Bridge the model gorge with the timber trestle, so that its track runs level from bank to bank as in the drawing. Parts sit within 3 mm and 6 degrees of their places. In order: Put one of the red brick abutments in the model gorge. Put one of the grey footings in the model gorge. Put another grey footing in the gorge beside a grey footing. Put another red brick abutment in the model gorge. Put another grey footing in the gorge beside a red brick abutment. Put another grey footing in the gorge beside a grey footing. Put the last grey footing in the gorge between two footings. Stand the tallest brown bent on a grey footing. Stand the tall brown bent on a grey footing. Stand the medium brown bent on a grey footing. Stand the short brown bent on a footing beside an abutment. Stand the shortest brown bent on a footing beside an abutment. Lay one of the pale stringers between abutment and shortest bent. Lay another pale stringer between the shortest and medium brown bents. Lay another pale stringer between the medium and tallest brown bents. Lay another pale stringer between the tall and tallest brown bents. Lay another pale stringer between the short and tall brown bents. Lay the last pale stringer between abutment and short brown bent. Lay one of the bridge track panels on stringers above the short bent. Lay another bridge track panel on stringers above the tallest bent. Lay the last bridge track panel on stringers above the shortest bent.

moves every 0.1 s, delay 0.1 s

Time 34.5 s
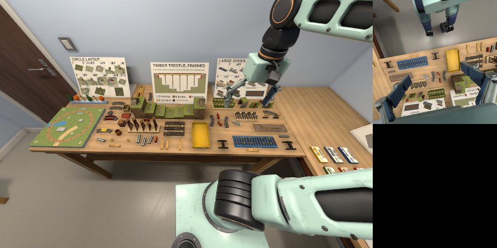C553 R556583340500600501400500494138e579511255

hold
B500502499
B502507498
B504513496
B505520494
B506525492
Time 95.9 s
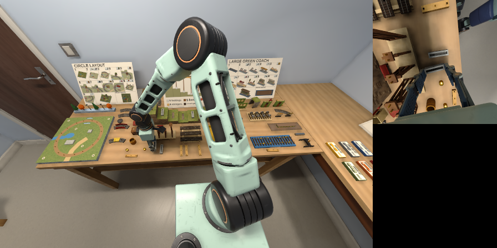C553 R450663340499600499512499401058e507528326

hold
R500489500
R500476500
R501463501
R502455504
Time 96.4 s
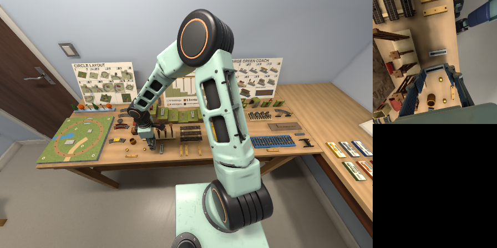C553 R450654341499600500512500401058e511523322

R505451509
R510453514499501499500
R515459522499502500500
R520466530
R525476537
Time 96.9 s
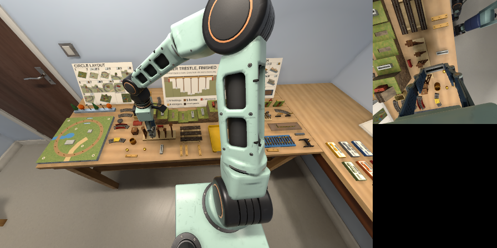C553 R457630351498600499511500401058e523514314

R527486540500501499500e518505509
R529496542500502499500e516509514
R530502542
R530506542500501500500
R528509542
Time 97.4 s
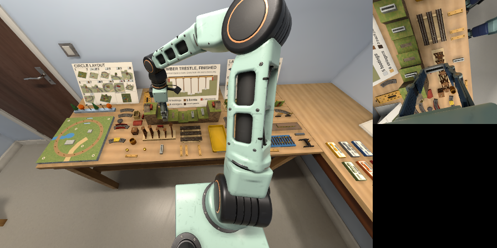C553 R473627373499600498509498400058e532519321

R528513542501502500500
R528517540
R526524536501501499500
R523530533
R519538528501501500500
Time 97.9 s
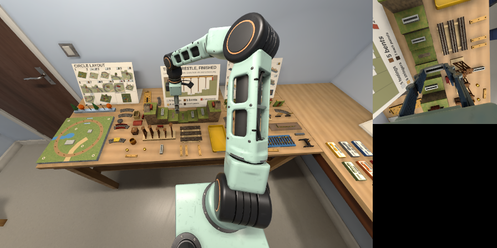C553 R487638394499600498507498400058e536531332

R515542522
R509541513501501500500
R504538507
R501530502
R500520500
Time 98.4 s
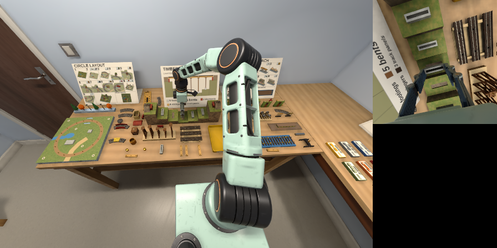C553 R492659401499600498505498400058e536543341

R500509500
hold
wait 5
R500501500
R499502501
R499503501
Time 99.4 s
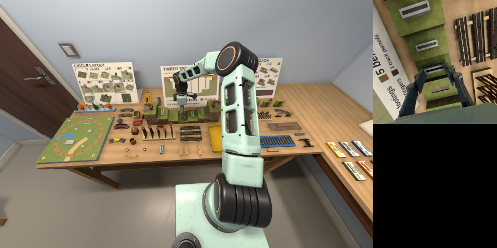C553 R492662401499600499505499400058e536545342

R500504501
R500505500
R500504500
R500503500
hold
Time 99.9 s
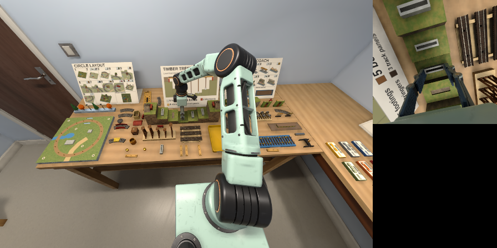C553 R492664401499600499505499400058e535546342

hold
hold
R500501500500500500515
R500501500500500500507
hold
hold
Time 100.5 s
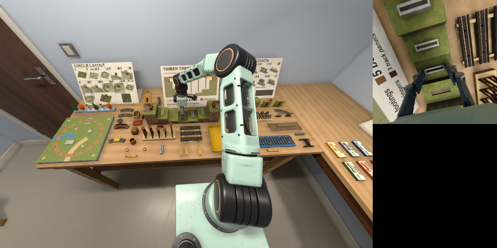C553 R492664401499600499505499400065e535546342

R499494500e504499499
R499483500
R499469497500500500503
R497457492
R493453485500501500500
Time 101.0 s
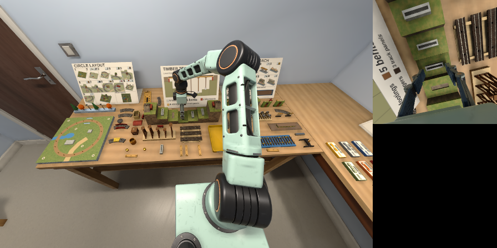C553 R491652400499600499505500400068e537539338

R489455477
R485461469
R483469463
R481476459499501500500
R479481456
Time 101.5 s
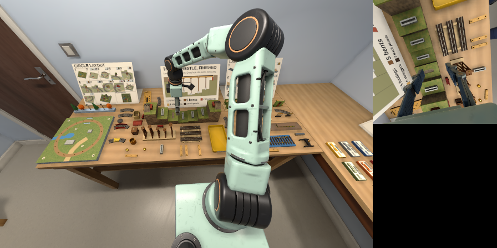C553 R484633384499600500504500400068e535521324

R478486454
R477490453e494482478
R477495452499501500500e493485479
R477500453
R477508454
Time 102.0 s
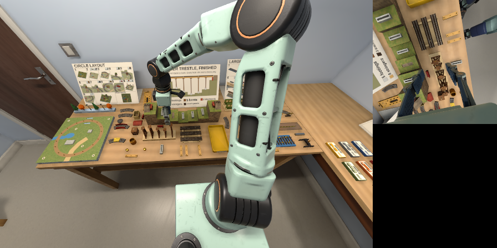C553 R472627359499600500503500400068e530511311

R479518456
R483530463
R487540472500501501500
R491544482
R496542491
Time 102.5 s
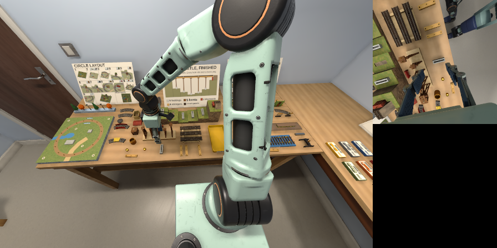C553 R462642339499600500502500400068e520514313

R498535496
R500525498500500500500
R500514499
R500506500
hold
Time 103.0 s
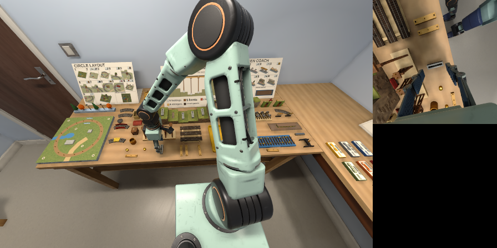C553 R461657337499600499502499400068e515519319

hold
hold
hold
R501507499
R501515498
R501520498
